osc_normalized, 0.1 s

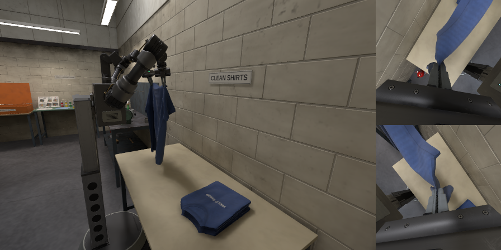R 423 -150 704, 23 28 -93, 91 -41 11, 3. L 428 147 705, 23 -28 -93, -93 -35 -12, 4. Base. Camera -84 -1366 722, 49 84 -24, 86 -50 2

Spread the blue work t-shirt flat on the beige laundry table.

[0.000, 0.000, 0.000, 0.000, 0.000, 0.000, 0.90, 0.000, 0.000, 0.000, 0.000, 0.000, 0.000, 0.89, 0.000, 0.000, 0.000]
